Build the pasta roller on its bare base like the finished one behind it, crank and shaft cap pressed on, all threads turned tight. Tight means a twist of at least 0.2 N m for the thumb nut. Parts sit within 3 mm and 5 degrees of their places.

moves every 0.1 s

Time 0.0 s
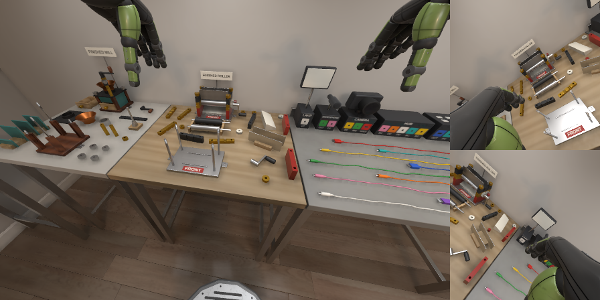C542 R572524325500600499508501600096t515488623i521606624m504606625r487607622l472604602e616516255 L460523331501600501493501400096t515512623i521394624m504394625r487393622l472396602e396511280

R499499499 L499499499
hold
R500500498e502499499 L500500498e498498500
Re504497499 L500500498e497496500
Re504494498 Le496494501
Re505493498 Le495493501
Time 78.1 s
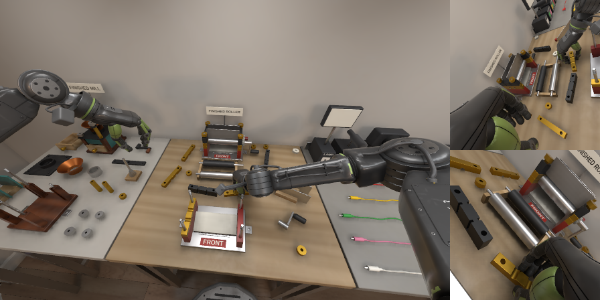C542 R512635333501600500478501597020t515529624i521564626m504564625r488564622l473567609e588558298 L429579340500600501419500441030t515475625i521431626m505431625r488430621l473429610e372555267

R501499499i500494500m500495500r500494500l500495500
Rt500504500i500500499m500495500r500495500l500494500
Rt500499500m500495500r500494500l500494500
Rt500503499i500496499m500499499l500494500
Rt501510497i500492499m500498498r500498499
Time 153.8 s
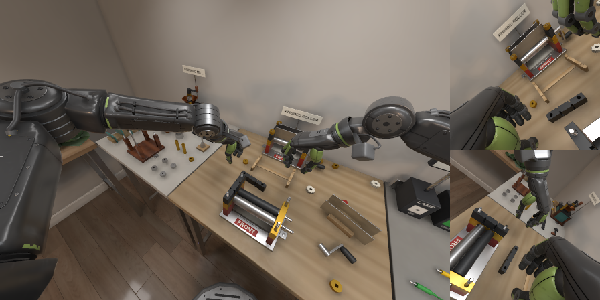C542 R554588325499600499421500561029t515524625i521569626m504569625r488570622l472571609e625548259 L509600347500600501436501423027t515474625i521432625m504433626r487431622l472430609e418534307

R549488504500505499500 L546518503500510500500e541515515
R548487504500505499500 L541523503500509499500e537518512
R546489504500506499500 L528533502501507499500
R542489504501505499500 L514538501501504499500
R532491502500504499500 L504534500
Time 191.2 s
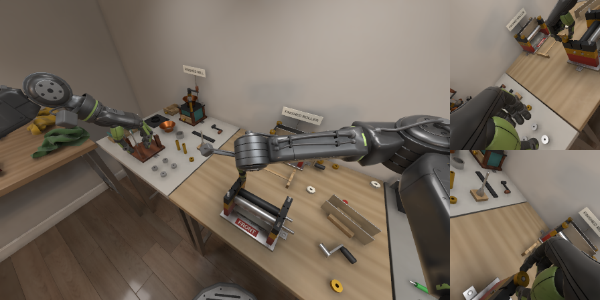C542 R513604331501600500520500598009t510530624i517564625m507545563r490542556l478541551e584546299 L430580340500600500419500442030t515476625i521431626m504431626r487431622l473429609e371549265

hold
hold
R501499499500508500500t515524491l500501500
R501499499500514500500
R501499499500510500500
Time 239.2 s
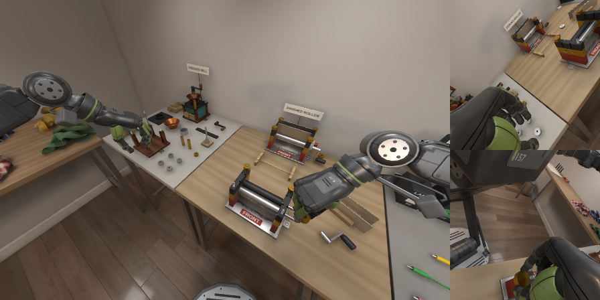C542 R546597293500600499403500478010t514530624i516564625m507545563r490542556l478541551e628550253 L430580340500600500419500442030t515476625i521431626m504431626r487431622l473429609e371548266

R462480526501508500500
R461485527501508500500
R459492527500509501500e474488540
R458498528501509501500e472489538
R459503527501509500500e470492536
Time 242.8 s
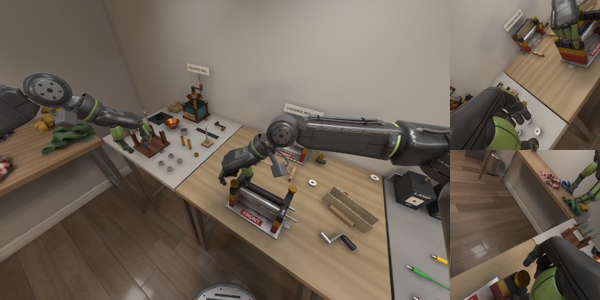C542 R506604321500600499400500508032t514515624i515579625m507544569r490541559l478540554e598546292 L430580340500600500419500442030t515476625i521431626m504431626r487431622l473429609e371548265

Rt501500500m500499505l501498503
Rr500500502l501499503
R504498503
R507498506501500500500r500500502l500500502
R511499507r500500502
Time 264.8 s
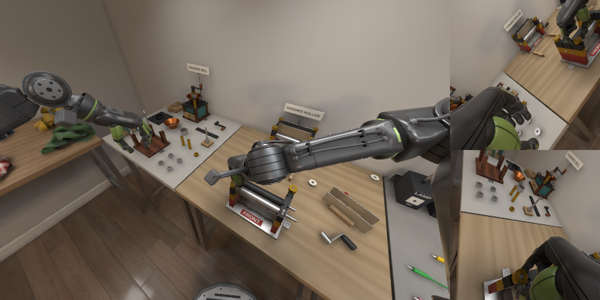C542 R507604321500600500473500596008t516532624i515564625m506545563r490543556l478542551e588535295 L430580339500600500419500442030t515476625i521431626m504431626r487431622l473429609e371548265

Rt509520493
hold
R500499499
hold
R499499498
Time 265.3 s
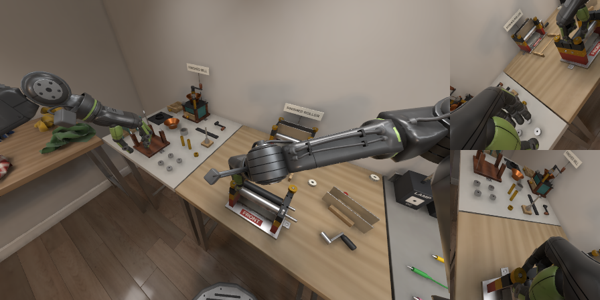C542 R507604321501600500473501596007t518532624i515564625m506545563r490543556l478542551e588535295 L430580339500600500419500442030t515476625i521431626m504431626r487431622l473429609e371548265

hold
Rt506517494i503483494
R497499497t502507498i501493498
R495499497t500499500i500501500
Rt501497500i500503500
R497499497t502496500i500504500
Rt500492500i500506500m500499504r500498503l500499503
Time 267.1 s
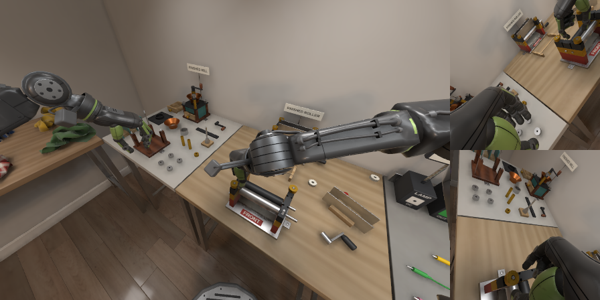C542 R509597322500600500476500597020t516522624i515572625m507543574r490540566l479539560e592532292 L430580340500600500419501442030t515476625i521431626m504431626r487431622l473429609e371548265

R541475521501510502500t500506499i501494499m500500499r500500499e530493477
R544477524501511502500t499498500i499501500m500501500r499500500e530495476
R544478524501511502500e526499478
R544479524501511502500m500500501e523500479
R544478524501511502500t500498501
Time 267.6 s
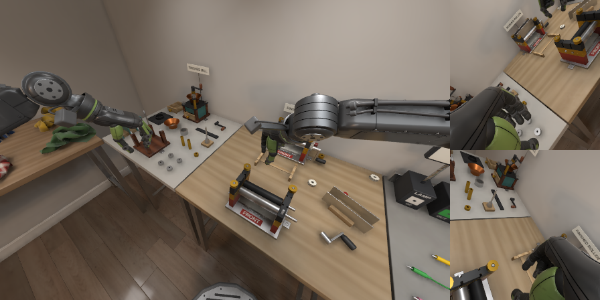C542 R532584335496600501496498600020t515522624i515571625m507544574r490540566l479539559e607530280 L430580340500600500419500442030t515476625i521431626m504431626r487431622l473429609e371548265

R544479523501511502500r501500500
R545478523502512502500
R545478524502512501500
R544478524501511501500e507497489
R544478524501511502500
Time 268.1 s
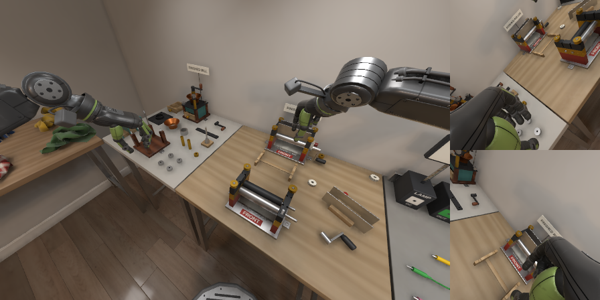C542 R556573349493600504517497598021t515521625i515571625m507543575r491540566l479539559e614530272 L430580340500600500419500442030t515476625i521431626m504431626r487431622l473429609e371548265

R544478523501511502500
R544479523502511502500
R544479523502512502500
R545479524501512502500
R544482524501512502500e494495506
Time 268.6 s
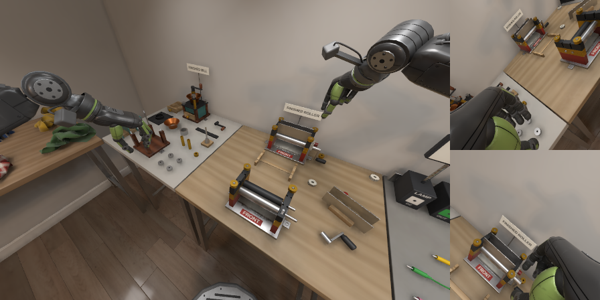C542 R581561363490599508539496592021t515521625i515571625m507543575r491540566l479539559e614530271 L430580340500600500419500442030t515476625i521431626m504431626r487431622l473429609e371548265

R545488524502513502500e493496508
R544502523502515502500e494502509
R540518521502516502500e495509511
R532533517502515502500e498514510
R524544512502514502500e500517508
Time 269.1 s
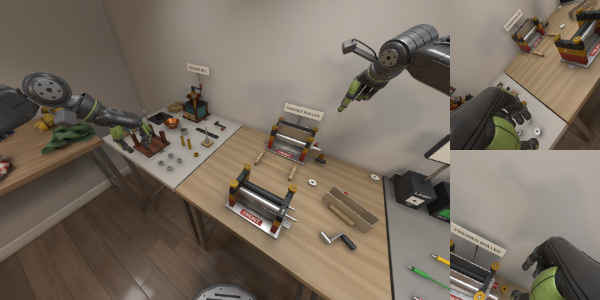C542 R603567375488598513562497578021t515521625i515571625m507543575r491540566l479539559e612533275 L430580340500600500419500442030t515476625i521431626m504431626r487431622l473429609e371548265

R517550508502512502500e501519507
R513552505502512502500e501520506
R512552505501512502500e498521509
R512552505501511502500e496521511
R512552505501511502500e494521511
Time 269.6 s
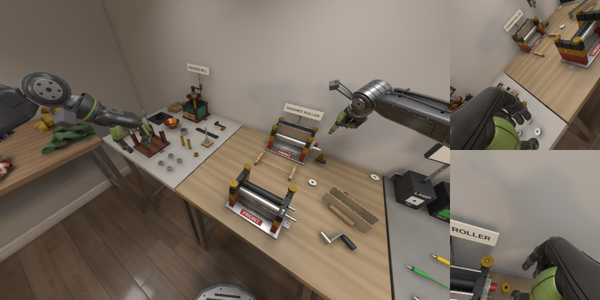C542 R611596380488598518578498562021t515521625i515571625m507543575r491540566l479539559e612543279 L430580339500600500419500442030t515476625i521431626m504431626r487431622l473429609e371548265

R511551505501511502500e492524512
R511550505501511501500e489525514
R511547505502510501500e488523513
R509537503502508501500e488518512
R506526502501506501500e490516508
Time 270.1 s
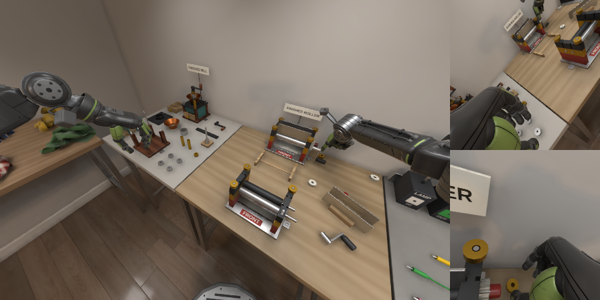C542 R617622383489597522589500546021t515521625i515571625m507543575r491540566l479539559e607555285 L430580339500600500419500442030t515476625i521431626m504431626r487431622l473429609e371548265

R503513500e494510506
R501503499500501500500
hold
hold
hold
hold
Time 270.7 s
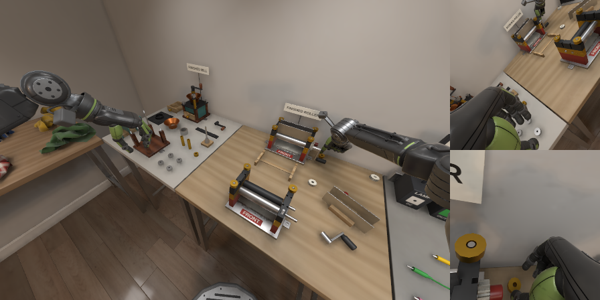C542 R617625383489597523590500543021t515521625i515571625m507543575r491540566l479539559e605557287 L430580339500600500419500442030t515476625i521431626m504431626r487431622l473429609e371548265

hold
R500499499
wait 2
R500507499
R499515499
R499517499
R500515499
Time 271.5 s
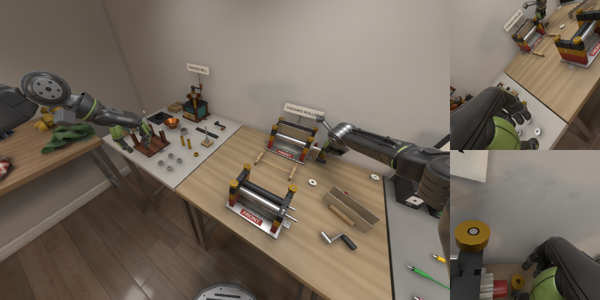C542 R617631383489597523590500544021t515521625i515571625m507543575r491540566l479539559e604560288 L430580339500600500419500442030t515476625i521431626m504431626r487431622l473429609e371548265

R501513499
R500510499
R499505499
hold
hold
Rt500506500i500496500
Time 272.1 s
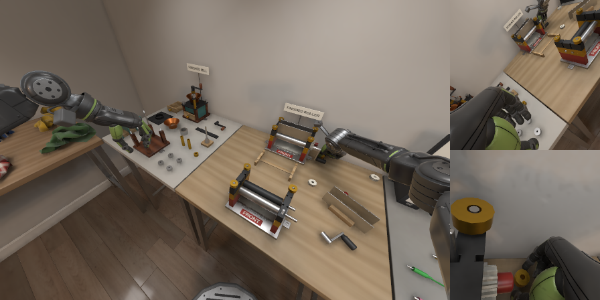C542 R617635383489597523590500543021t515521625i515571625m507543575r491540566l479539559e603563288 L430580339500600500419500442030t515476625i521431626m504431626r487431622l473429609e371548265

hold
Rt500506500i500496500
Rt499506500i500496500
Ri500496500
Rt500505499i501495500
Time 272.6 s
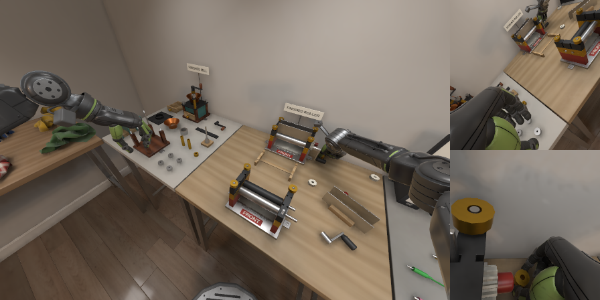C542 R617635383489597523590500543012t515528625i515567625m507543574r491540566l479539559e603563288 L430580339500600500419500442030t515476625i521431626m504431626r487431622l473429609e371548265

Rt500503499i500498500
R501499499t501507498i501494498m500500498r499500499l500500499
Rt501511497i502490497m500500497r500500497l500500497
Rt501510497m500500497l501500497
Rt500506499i500495499m500500497r500500497
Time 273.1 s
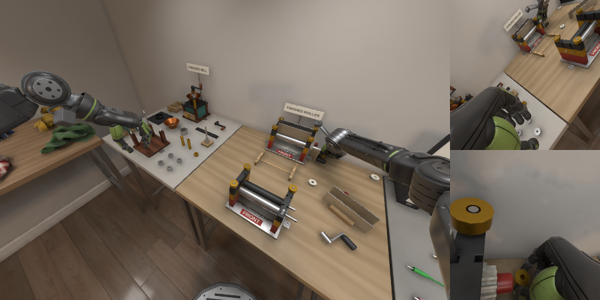C542 R617636383489597523590500543009t515530624i516565625m507543572r490540564l479539557e603563288 L430580339500600500419500442030t515476625i521431626m504431626r487431622l473429609e371548265

Rt500504499i500496499m500500497r500500497l501500498
Rm500500497
Rm500500497r500501498l500501498
hold
hold
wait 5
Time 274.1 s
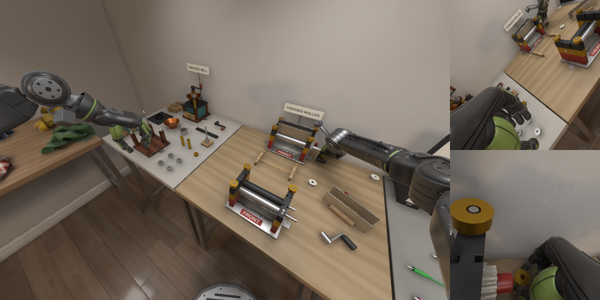C542 R617635383489597523590500543010t515530624i515566625m507543567r491541560l479540554e603563288 L430580339500600500419500442030t515476625i521431626m504431626r487431622l473429609e371548265

R500489498
R499479496
R495475486
R491477472e523479480 Le501500502
R487479462t501505499r499501499l500501500e526478473
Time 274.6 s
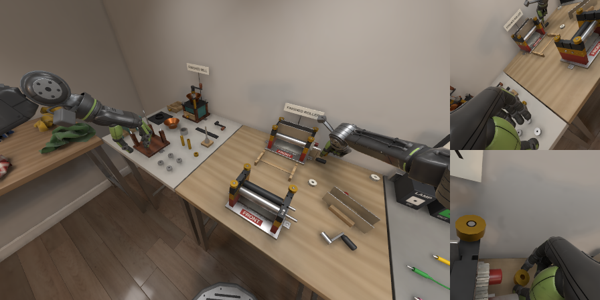C542 R615626377490597523590499543010t515530624i515566625m507543567r491541560l479540554e610556282 L430580339500600500419500442030t515476625i521431626m504431626r487431622l473429609e371548265

R486485457t501506498i501494498m500501499l500501499
R488502464t501507498i501493498m500501498r499501498
R492518476t501509498i501492498m500501497r500501497l500501498
R496524488t500507499i500493499
R499520496t500504499i500496499l500500499
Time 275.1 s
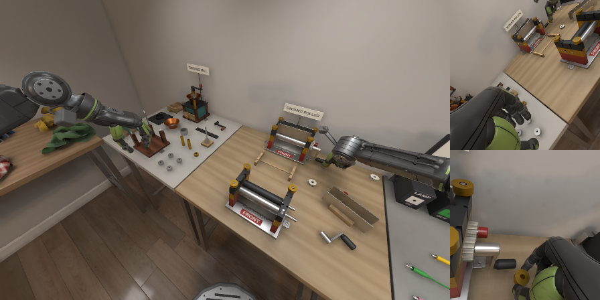C542 R610629363490597523590500543010t516530624i515566625m507545564r490542557l478542552e618555273 L430580340500600500419500442030t515476625i521431626m504431626r487431622l473429609e371548265

R499511499500500501500m500500501r500500501l500499501
hold
Rm500499502
hold
hold
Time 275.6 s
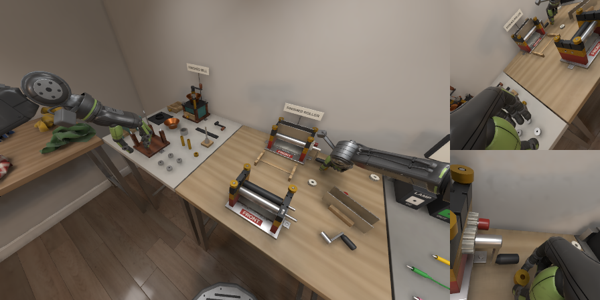C542 R610633362489597523590500543010t516530624i515566625m507544566r490542558l478541553e618557273 L430580340500600500419500442030t515476625i521431626m504431626r487431622l473429609e371548265

hold
R500500499
R500502499
R500503499
R500504499
R500504499
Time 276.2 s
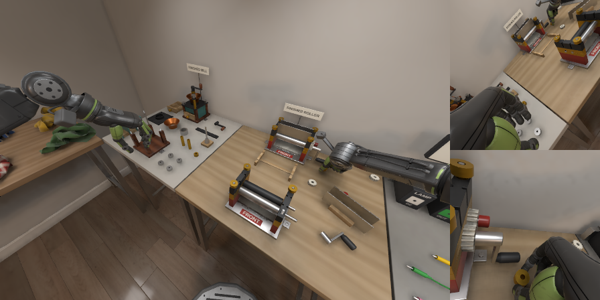C542 R610635362489597523590500543010t516530624i515566625m507544566r490542558l478541553e617557274 L430580340500600500419500442030t515476625i521431626m504431626r487431622l473429609e371548265

R500504499
R500503499
hold
hold
Rt499503499i500497499r500500501l501500501
Rt500501500i500499500r500500501l500500501
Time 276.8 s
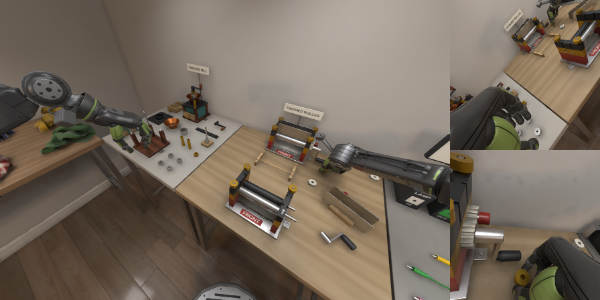C542 R610636362489597523590500543010t516529624i515566625m507544566r490542559l478541554e617558274 L430580340500600500419500442030t515476625i521431626m504431626r487431622l473429609e371548265

Rt500499500i500501500r500500499l500500499
Rt500497500i500503500r500500499l500500499
Rt500495500i500505500
Ri500504500
Ri500501500
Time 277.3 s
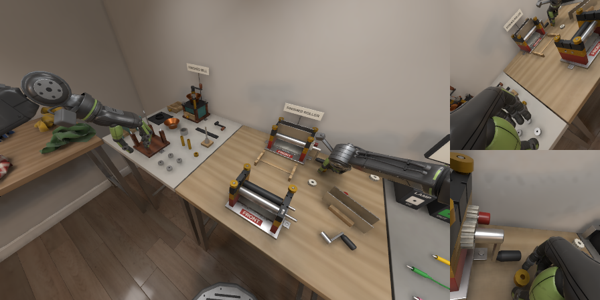C542 R610636362489597523590500543017t516525624i515571625m507544566r490542558l478541553e617558274 L430580340500600500419500442030t515476625i521431626m504431626r487431622l473429609e371548265

Rt500498500
Rt500498500
Rt500498500
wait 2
R500489499e500492501
R500478499499500500500t500496500i500502500m500500502r500500502l500500502
R499471499495500497500t500497500m500500505r500498503l500499504
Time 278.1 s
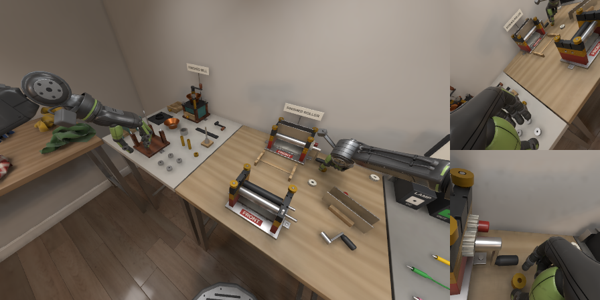C542 R610630362489597521590501543021t516522624i515571625m507544567r490542559l478540554e617555274 L430580340500600500419500442030t515476625i521431626m504431626r487431622l473429609e371548265

R499473500490500495500t499498500i500502500m499500506r500497504
R499484502488500494500m499500505r500498504l500500503
R499497503488500494500i500501500l501500502
R499502502490500495500m500500502r500500502
R500502500493500496500r500500502l501500501
